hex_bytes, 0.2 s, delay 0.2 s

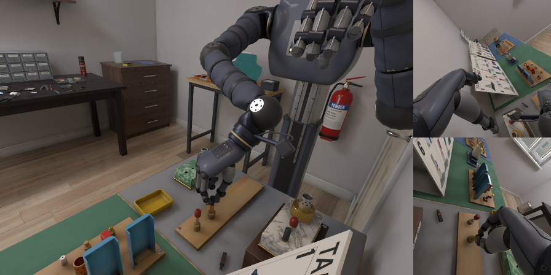R 38 337 376, -1 100 0, -94 -1 -35, 0, tips 15 37 124, 16 57 125, 6 44 72, -10 40 63, -21 39 57. L 149 17 307, -11 99 -13, 63 17 75, 96, tips 15 12 123, 21 -106 124, 4 -106 125, -13 -107 122, -28 -104 102. Camera 404, 3 44 90, 100 -7 0

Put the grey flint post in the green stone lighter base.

6E681E7897FC8067AAFFF8008008008008008008018027DF8018007DE7FB7FD7EC800800800800800800000800800800800800800800800800800800800800800800
